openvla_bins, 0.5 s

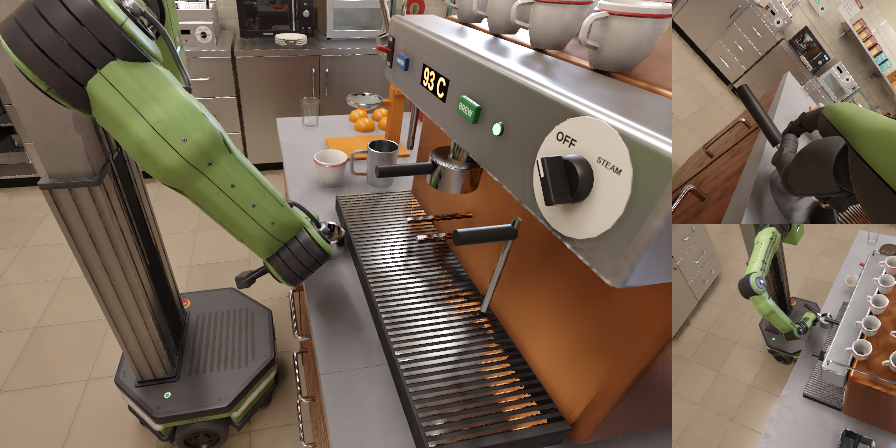R -55 58 685, 16 53 83, -23 -80 55, 0, tips 33 78 94, 29 111 121, 5 40 64, -10 38 59. Camera 488, 2 -81 -59

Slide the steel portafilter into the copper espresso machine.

96 90 162 171 136 173 0 128 128 128 127 127 128 128 128 128 128 128 128
